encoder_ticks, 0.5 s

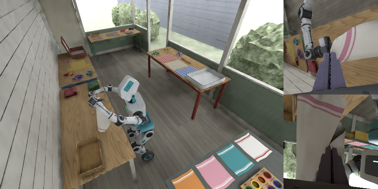R joints 97 44 -82 78 -25 85 -74, 448 -80 301, -34 84 -43, -92 -39 -2, 2. L joints 129 22 -78 50 144 -97 -121, 451 26 531, -4 -75 -66, -8 66 -74, 2. Torso joints 284. Base. Camera 295 1222 1506, -21 -74 -64, -95 32 -5
3152,2551,1114,2932,1762,3018,1205,2,3516,2297,1157,2618,3682,942,669,2,284,0,0,2048

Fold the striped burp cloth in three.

3227,2596,1090,2961,1729,3012,1248,0,3559,2353,1121,2747,3633,1014,833,5,284,0,0,2048
